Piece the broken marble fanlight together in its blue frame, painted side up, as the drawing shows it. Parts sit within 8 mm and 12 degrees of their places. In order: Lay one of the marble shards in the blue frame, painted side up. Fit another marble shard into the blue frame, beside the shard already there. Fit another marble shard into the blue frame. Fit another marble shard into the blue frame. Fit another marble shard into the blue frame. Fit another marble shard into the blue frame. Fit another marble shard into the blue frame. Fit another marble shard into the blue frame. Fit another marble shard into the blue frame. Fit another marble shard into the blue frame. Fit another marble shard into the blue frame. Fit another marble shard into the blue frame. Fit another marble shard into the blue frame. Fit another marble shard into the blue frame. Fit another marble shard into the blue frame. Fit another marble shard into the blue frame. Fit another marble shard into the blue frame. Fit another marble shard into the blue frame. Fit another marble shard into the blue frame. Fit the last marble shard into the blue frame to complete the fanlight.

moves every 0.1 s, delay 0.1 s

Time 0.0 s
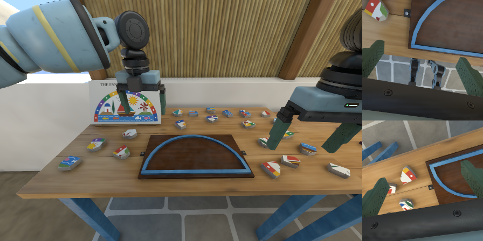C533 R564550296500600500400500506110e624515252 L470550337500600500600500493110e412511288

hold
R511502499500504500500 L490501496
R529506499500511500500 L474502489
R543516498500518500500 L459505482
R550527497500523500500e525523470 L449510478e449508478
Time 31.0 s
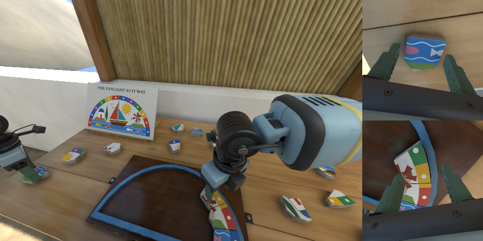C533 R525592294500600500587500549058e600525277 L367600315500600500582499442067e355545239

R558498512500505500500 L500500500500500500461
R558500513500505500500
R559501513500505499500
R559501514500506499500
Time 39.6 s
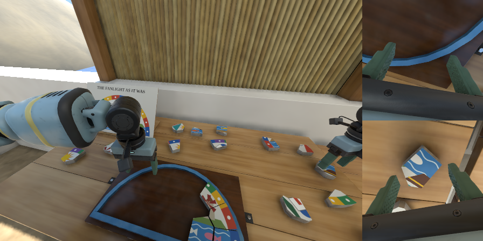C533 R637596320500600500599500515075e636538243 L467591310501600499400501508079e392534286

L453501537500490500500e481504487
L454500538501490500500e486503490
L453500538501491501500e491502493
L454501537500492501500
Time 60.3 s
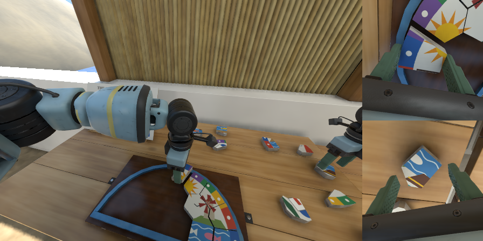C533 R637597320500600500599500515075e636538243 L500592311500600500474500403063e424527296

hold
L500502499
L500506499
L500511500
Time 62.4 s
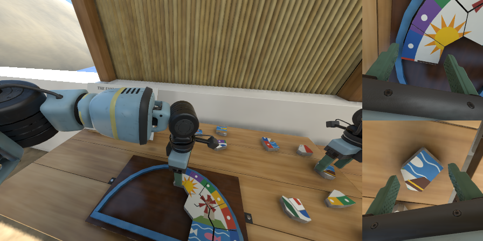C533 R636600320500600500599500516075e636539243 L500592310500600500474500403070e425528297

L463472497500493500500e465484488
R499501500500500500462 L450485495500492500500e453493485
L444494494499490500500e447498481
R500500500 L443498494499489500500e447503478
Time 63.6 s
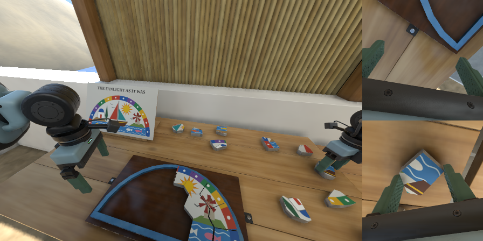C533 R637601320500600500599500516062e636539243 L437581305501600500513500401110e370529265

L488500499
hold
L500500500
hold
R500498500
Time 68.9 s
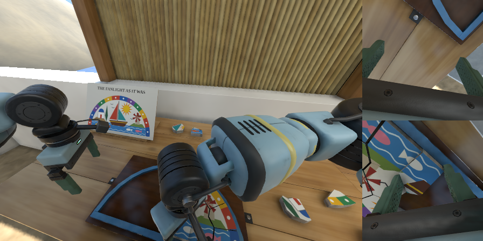C533 R499598277500600500424500435062e575533288 L430581304500600500515500401110e366531260

hold
R500500500
hold
hold
R500491500
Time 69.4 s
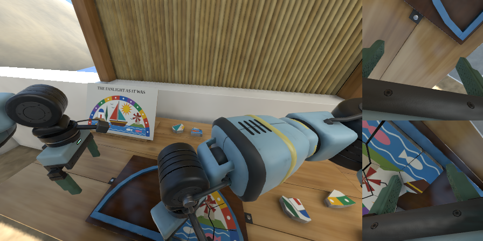C533 R499598277500600500424500435069e575533288 L430581304500600500515500401110e366531260

R504484500500501500500
R522484501500505500500
R543489503500510500494e545490486
R556495503500516500500
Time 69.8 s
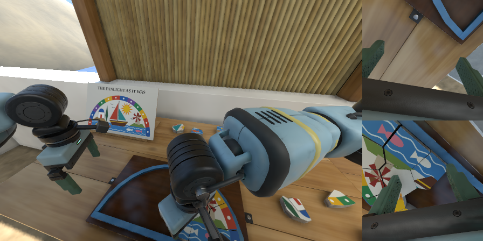C533 R503593277500600500422500437069e580530287 L430581304500600500515500401110e367531260

R561498501500520500500
R562499501500522500500
R562501500500523500500e559505461
R562501498499525499500e556503455
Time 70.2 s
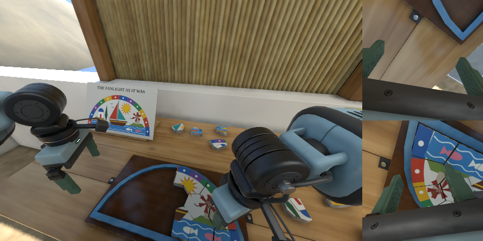C533 R532591278499600500406500465063e606529275 L430581304500600500515500401110e366530260

R562500497499526499500e553506449
R562500496500527499500e548510444
R562500495500528499500
R562501494500528499500
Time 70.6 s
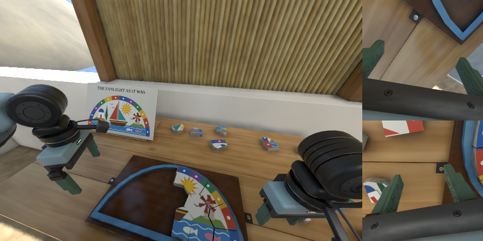C533 R559591277500600500400500504063e629533253 L430581304500600500515500401110e366531260

R562501493500527499500
R562500492500526500500
R562500492500526500500
R562500490499525499500
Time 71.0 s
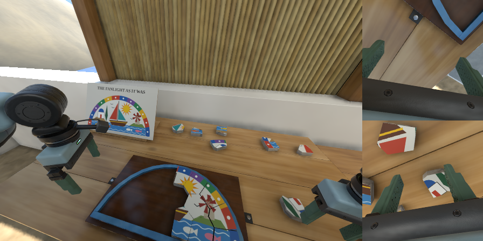C533 R582591274499600500408499539063e642541224 L430581304500600500515500401110e366531260

R561501489499523499500
R557504489500520499500
R552507489500516499500e497514463 Le500499500
R537512492500512499500
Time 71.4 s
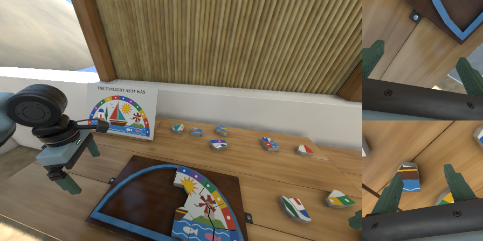C533 R608592269499600500427499568063e644548201 L430581304500600500515500401110e366531260

R521515496500508499500
R509511498
hold
hold
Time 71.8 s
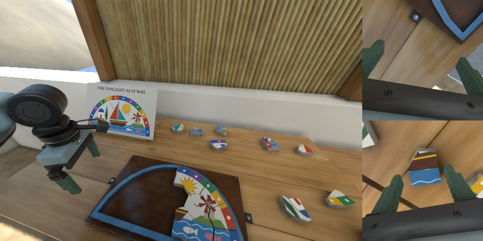C533 R619597267499600500436500577063e643551193 L430581304500600500515500401110e366530260

hold
hold
R501505503
R501511504
R501511503500499500500
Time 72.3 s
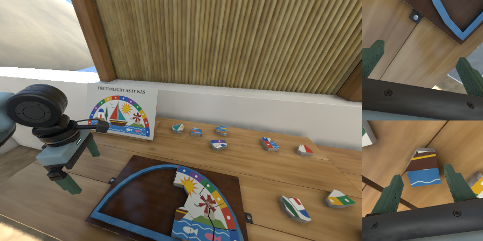C533 R619599268500600500436500577063e643551194 L430581304500600500515500401110e366530260

R501507501
R500503500
hold
hold
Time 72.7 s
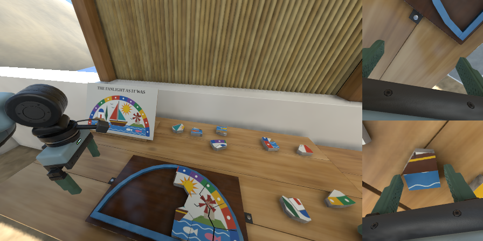C533 R619601268500600500435500576063e643551194 L430581304500600500515500401110e366530260

R500500500500500500462
hold
hold
hold
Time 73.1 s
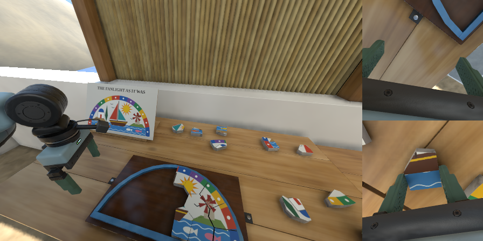C533 R619601268500600500435500576049e643551194 L430581304500600500515500401110e366530260

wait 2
R500487500
R497474500500502500500
R483469504500508500500
R467472508500515500500
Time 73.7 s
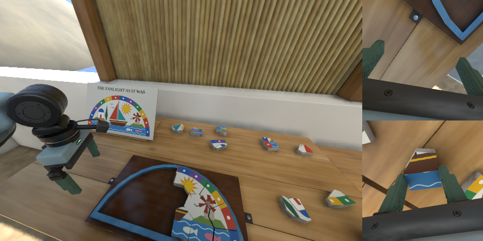C533 R619596268500600500436500577049e643550195 L430581304500600500515500401110e366530260

R452482512500521500500
R443493513500526500500
R439498512500529500500
R439499511500531501500e493480554 Le500501500
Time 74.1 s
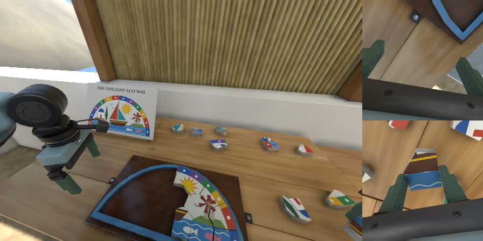C533 R603588272500600501457500590049e644545210 L430581304500600500515500401110e366530260

R440500510500533501500e487476556
R441500509500535501500
R441500508500535501500
R441500507500536501500
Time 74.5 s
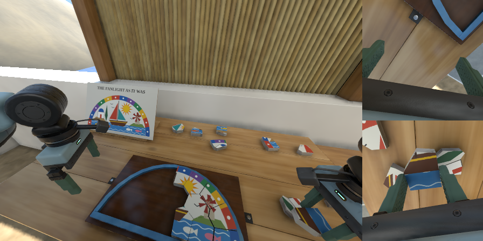C533 R574588276501600500510500599049e639536235 L430581304500600500515500401110e366530260

R440499507500536501500e462481557
R440499506500536501500e456479553
R440500505500537501500e451480548
R438500505501538500500e447482545
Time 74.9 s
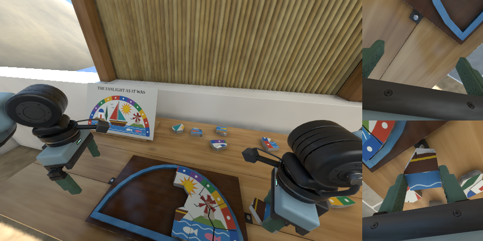C533 R548588279500600500560500580049e623528260 L430581304500600500515500401110e366531260

R437500504501537500500e441483540
R437499503500535501500e439486533
R438499502500533501500e439487526
R438499501500531501500e438488520
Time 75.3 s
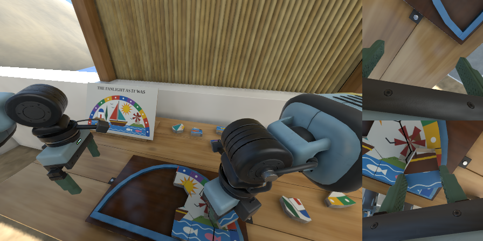C533 R525588280501600500590499543049e597520277 L430581304500600500515500401110e366530260

R440501500500528501500
R443502500501525501500
R455505500501519501500
R470508500500512500500
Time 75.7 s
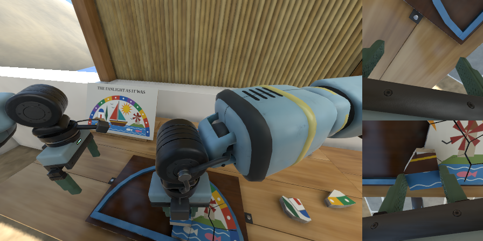C533 R496588280500600500600500495049e571517284 L430581304500600500515500401110e366531260

R485507500500506500500
hold
R499500501
R500499501500500501500
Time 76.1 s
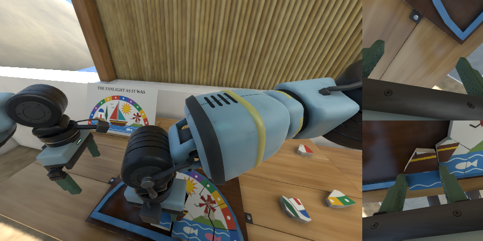C533 R487591279501600500599499484049e562518285 L430581304500600500515500401110e366531260

hold
hold
R500501499
R500504499
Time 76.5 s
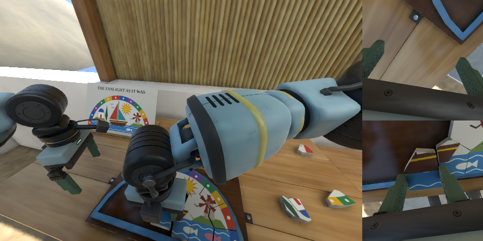C533 R487591280500600500599500484049e563518285 L430581304500600500515500401110e366531260

R500507499
R500510500
R501512500
R501512500
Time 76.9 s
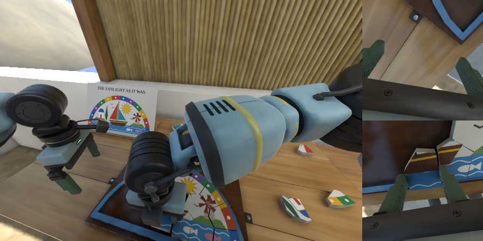C533 R487595279500600500599500484049e562519286 L430581304500600500515500401110e366531260

R500508499
R500503499
R501500498
hold
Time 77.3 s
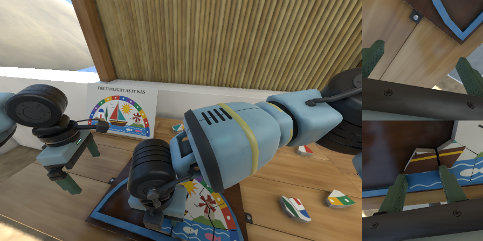C533 R487598279500600500599500484049e562521286 L430581304500600500515500401110e366531260

R501499499
R501500499500500500510
R500500500500500500507
R500500500
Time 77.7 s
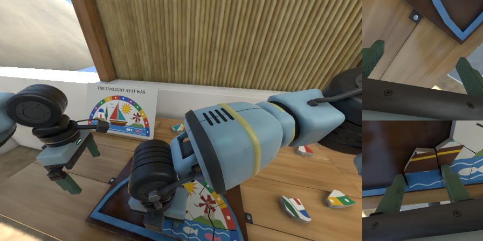C533 R488598278500600500599500484059e562521286 L430581304500600500515500401110e366531260

hold
hold
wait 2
R500492500
R503484503500501500500
